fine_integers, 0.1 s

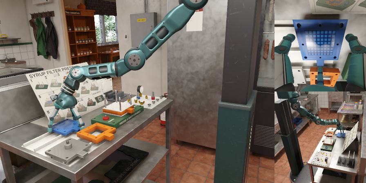R 545 324 29, 0 0 -100, -48 -88 0, 148, tips 0 -84 152, 73 42 152, -73 42 153. Base. Camera -231 902 435, 53 -80 -27, -84 -54 -4
54506,32392,2941,-30416,7783,16,14780,0,-8427,15231,7311,4221,15235,-7316,4224,15262,0,0,0

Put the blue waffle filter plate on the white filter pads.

54512,32403,2358,-30419,7737,12,14780,0,-8381,15214,7324,4203,15209,-7256,4174,15248,1,0,0
